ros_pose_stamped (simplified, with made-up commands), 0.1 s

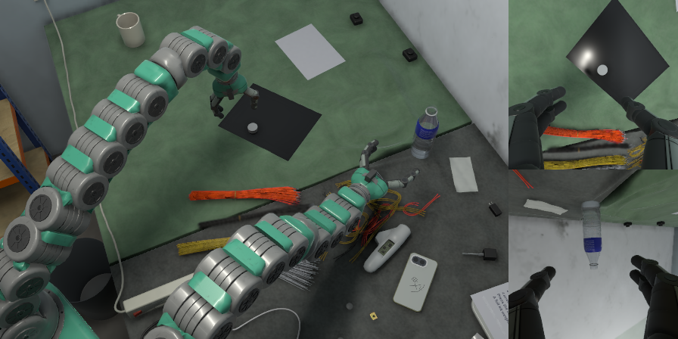R 979 -148 900, 98 7 -19, -7 100 0, 110, tips 0 -65 146, 12 62 147, -12 62 147. L 826 285 894, 9 1 -100, 78 -63 6, 79, tips 0 49 145, 12 -47 147, -12 -47 147. Camera 233 -552 2180, 32 43 -85, 71 -70 -9
right_pose: {position: {x: 0.9787, y: -0.1478, z: 0.9004}, orientation: {x: -0.028, y: 0.771, z: 0.022, w: 0.636}}
right_gripper: {position: 0.1099}
right_thumb: {thumb_x: 0.0000, thumb_y: -0.0647, thumb_z: 0.1459}
right_index: {index_x: 0.0115, index_y: 0.0623, index_z: 0.1472}
right_middle: {middle_x: -0.0115, middle_y: 0.0624, middle_z: 0.1470}
left_pose: {position: {x: 0.8263, y: 0.2852, z: 0.8944}, orientation: {x: 0.901, y: 0.431, z: 0.042, w: 0.015}}
left_gripper: {position: 0.0791}
left_thumb: {thumb_x: 0.0000, thumb_y: 0.0488, thumb_z: 0.1454}
left_index: {index_x: 0.0115, index_y: -0.0475, index_z: 0.1467}
left_middle: {middle_x: -0.0115, middle_y: -0.0474, middle_z: 0.1467}

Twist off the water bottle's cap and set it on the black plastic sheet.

finished: true
